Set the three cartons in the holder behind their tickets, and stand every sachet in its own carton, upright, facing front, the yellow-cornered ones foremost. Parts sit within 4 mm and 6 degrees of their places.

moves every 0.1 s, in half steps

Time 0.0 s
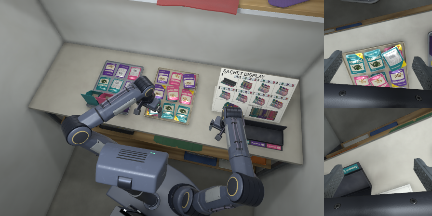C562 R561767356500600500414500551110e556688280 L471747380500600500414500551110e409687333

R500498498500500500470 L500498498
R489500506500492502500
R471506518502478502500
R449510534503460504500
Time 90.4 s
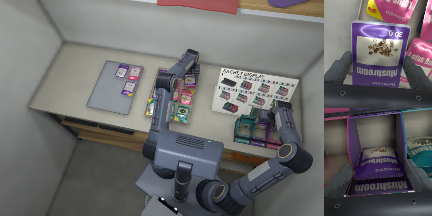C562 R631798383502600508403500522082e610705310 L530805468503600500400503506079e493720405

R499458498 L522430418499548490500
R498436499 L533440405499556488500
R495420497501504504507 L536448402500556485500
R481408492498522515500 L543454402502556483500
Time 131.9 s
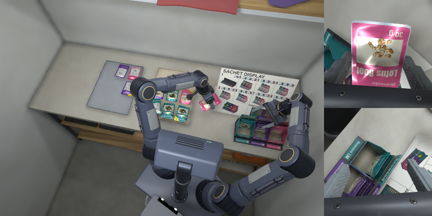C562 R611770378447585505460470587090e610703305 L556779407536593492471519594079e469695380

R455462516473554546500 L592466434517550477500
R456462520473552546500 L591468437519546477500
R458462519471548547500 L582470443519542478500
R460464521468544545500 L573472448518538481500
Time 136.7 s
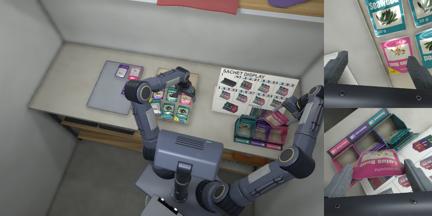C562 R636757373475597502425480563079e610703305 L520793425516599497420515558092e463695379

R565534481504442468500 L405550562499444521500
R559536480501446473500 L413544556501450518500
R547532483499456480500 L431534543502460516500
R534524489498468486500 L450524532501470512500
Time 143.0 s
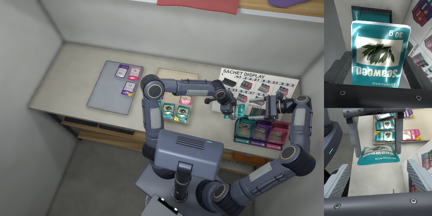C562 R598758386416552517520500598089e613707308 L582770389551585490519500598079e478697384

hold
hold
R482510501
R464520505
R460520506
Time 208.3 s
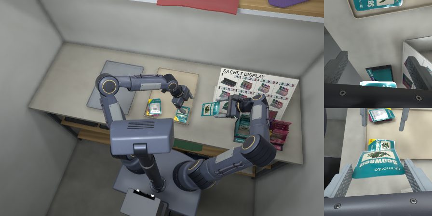C562 R559765392429567523516483597079e574692313 L523784407544589488549487586092e427703393

R571462474525454449500 L495534520532552513500
R567468474523450451500 L495532520530552515500
R569476474521446451500 L495534520530554517500
R569484474517444452500 L493532520526554517500
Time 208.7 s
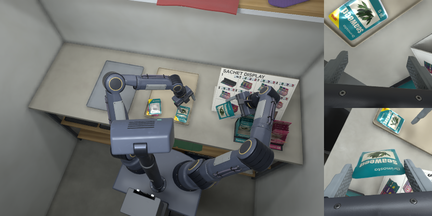C562 R575758386451586515471468590079e570690309 L522792411530595495580478556092e433707398

R567494476513442456500 L491530520522554517500
R567500476509440458500 L491530520520554517500
R569510474505436460500 L489528520515556518500
R569518474503436464500 L489526520513556518500
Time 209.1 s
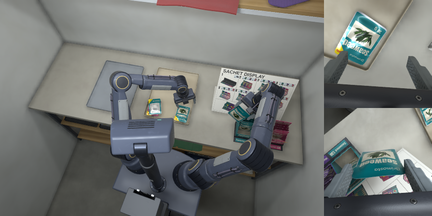C562 R590758381476597505427478564079e570690308 L521799416516599499598485515092e440712403

R567526474499440468500 L489524518509554518500
R563532474497442470500 L489522518505552518500
R551532479497452478500 L490518514504544516500
R534524487496466484500 L492512510502532510500
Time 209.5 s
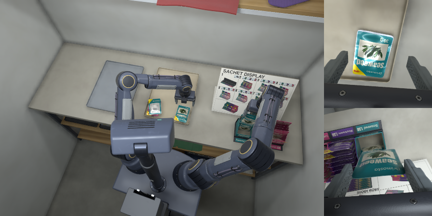C562 R604765377495600498404496528079e571690309 L519804420503600500597497477092e445717407

R516512492496482490500 L494504506502516506500
R502502496 L496500500
L498498498500500500500
hold
hold
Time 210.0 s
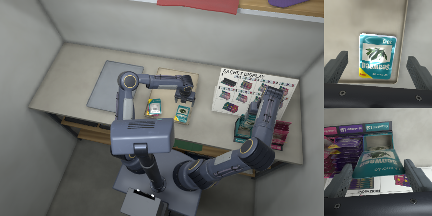C562 R606766376500600496402500521079e571691309 L518804421500600500595500470092e446718407

R498514502 L489520476500500500494
R498532504 L479542455
R498548502 L479556457
R498560502500500498500 L485560470e504520512
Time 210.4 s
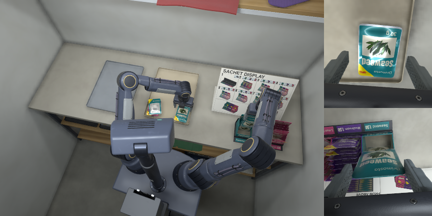C562 R606773376500600496402500521079e573692311 L515812414500600500595500470086e446718407

R498570502500500496500 L492550484e506524514
R496574502498500494500 L496534492500500498500
R496568502498500494500 L498520498
R496558504500500496500 L498512498
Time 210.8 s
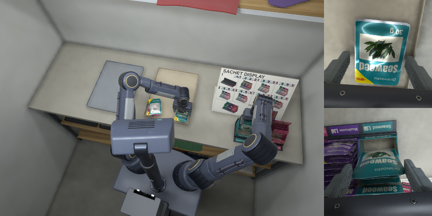C562 R606789377503600495402504521079e576694316 L515821412500600500595500470086e447722409

R498544502e520514515 L500504498
R500532500e518512509 L502500498
R500522500502500502500 L502502498
R500516500502500506500 L498504498
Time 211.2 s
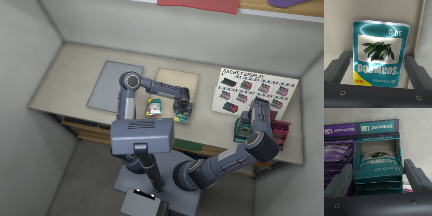C562 R606797378503600496402504521079e580697318 L515821412500600500595500470086e448723410

R500512500502500506500 L498506498
R500508498502500504500 L498506500
L498504500
L498502498
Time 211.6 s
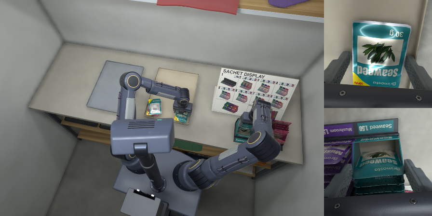C562 R607799378500600497402500521079e581698319 L515823412500600500595500470086e448723410

R498500498
hold
L498500500500500500488
hold
hold
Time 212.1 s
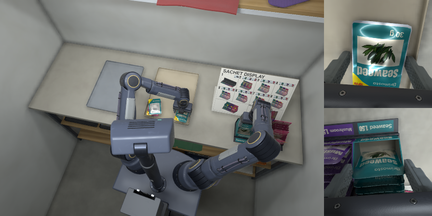C562 R607799378500600497402500521079e581698319 L515823412500600500595500470081e448724410

L500498498
hold
hold
hold
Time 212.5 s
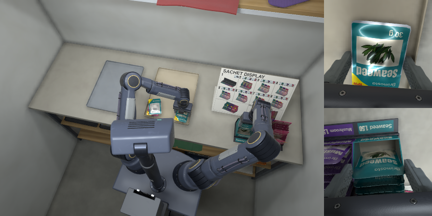C562 R607799378500600497402500521079e581698319 L515823412500600500595500470079e448724410

R498500498500500502503 L498482498
L498464498
R498498498500500500500 L498446498
R496494498 L498436498500498500500
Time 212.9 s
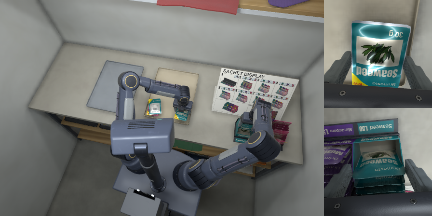C562 R607799378499600497402500521082e581698319 L515815412500600500596500470079e446720408

R496478498 L502424496496486496500
R496458498 L506420490490474492500
R494438500500504502500 L512432486486464488500
R486430504500512506507 L516446484482456485500
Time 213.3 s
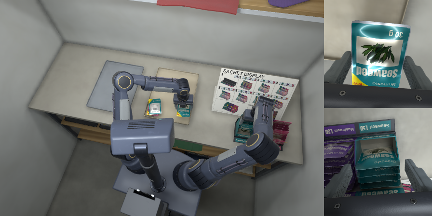C562 R606789378498600497403499523089e579696316 L518800410508599494599491492079e441713404

R462442511503532518500 L519460483480450485500
R440460516503554532500 L520468485480450485500
R425474518501566540500 L522474485480450487500
R421480520497568542500 L522476485480450489500
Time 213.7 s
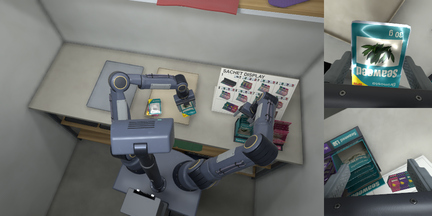C562 R593781382475597503422478559089e577694314 L522793407522596485594484531079e437711402

R419480522493568544500 L521478483478448489500
R421480524489564546500 L521480483480450489500
R419480522485562548500 L522482485480450491500
R419480522481560547500 L524482487478450493500e494496496
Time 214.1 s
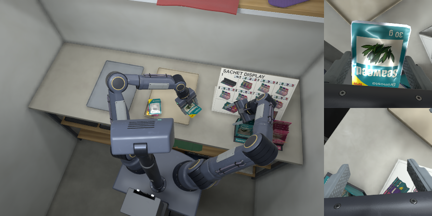C562 R576777387448584513469467589089e577694315 L528789403535592481574486566079e435708400

R417478524477558549500 L524480487478452493500
R415478526473556551500 L524480485478452493500
R421478524471548551500 L522480487480454493500
R427480522473542549500 L520482489484460496500
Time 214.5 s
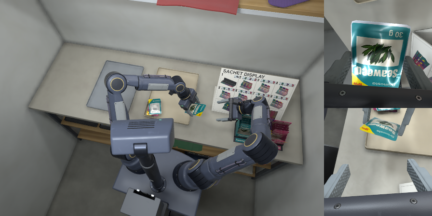C562 R559772392427564522516484597089e577695316 L533785401546587481546495589079e435706397

R437482518475534541500 L518484493486466496500
R452486513481524531500 L514486492490476498500
R472492507489512518500 L506490496494486498500
L500496498
